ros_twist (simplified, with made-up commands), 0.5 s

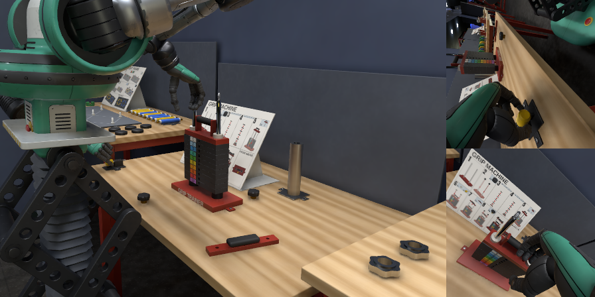R 364 70 312, 0 0 -100, 100 1 0, 36, tips 15 21 124, 21 73 125, 4 72 125, -12 73 121, -27 75 109. L 273 529 28, 66 2 -75, -3 100 0, 16, tips 15 -25 125, 15 -68 126, 6 -43 74, -10 -40 66, -22 -39 59. Base. Camera -227 -940 483, 57 78 -25, 81 -59 2

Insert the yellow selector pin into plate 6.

right_twist: {linear: {x: 0.000, y: 0.000, z: 0.000}, angular: {x: 0.00, y: 0.00, z: 0.00}}
right_gripper: {position: 0.036}
right_thumb: {thumb_x: 0.000, thumb_y: 0.000, thumb_z: 0.000}
right_index: {index_x: 0.000, index_y: 0.000, index_z: 0.000}
right_middle: {middle_x: 0.000, middle_y: 0.000, middle_z: 0.000}
right_ring: {ring_x: 0.000, ring_y: 0.000, ring_z: 0.000}
right_little: {little_x: 0.000, little_y: 0.000, little_z: 0.000}
left_twist: {linear: {x: 0.000, y: 0.000, z: -0.001}, angular: {x: 0.00, y: 0.00, z: 0.00}}
left_gripper: {position: 0.000}
left_thumb: {thumb_x: 0.002, thumb_y: -0.015, thumb_z: -0.004}
left_index: {index_x: 0.002, index_y: 0.019, index_z: -0.005}
left_middle: {middle_x: 0.000, middle_y: 0.000, middle_z: -0.003}
left_ring: {ring_x: 0.000, ring_y: 0.000, ring_z: -0.003}
left_little: {little_x: 0.000, little_y: 0.000, little_z: 0.000}
cmd_vel: {linear: {x: 0.000, y: 0.000}, angular: {z: 0.000}}
